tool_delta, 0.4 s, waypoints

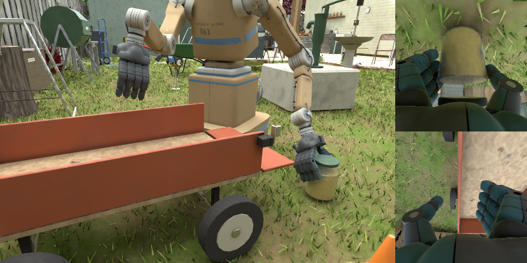R -276 194 1028, -21 97 -12, 45 -2 -89, 89, tips 0 -60 181, 43 56 184, 14 56 184, -14 56 184, -43 56 184. L 553 565 1040, 24 81 -54, 91 0 41, 110, tips 0 73 180, 43 -63 183, 14 -63 183, -14 -63 183, -43 -63 183. Camera 681, 0 34 94, 100 0 0

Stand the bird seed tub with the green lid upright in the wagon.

R500499500500500500501t500499500i500500500m500500500r500500500l500500500 L458499443500500500485t500473501i500512500m500512500r500512500l500512500
